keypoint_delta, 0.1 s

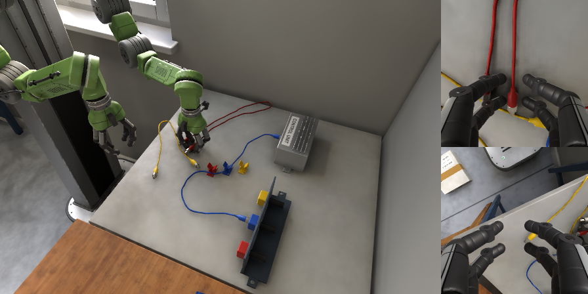R -296 656 618, 12 99 -4, 73 -6 68, 29, tips 19 -23 147, 18 22 147, -18 22 147, -18 -22 147. L -85 758 714, 0 100 0, 83 0 -55, 21, tips 19 18 146, 18 -19 146, -18 -19 146, -18 19 146. Base. Camera 773, 1 73 68, 100 -1 0

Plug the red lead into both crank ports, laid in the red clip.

R500500500t500500500i500500500m500500500r500500500 L499502501494501504507501496t500495500i500504500m500504500r500496500 B500500500
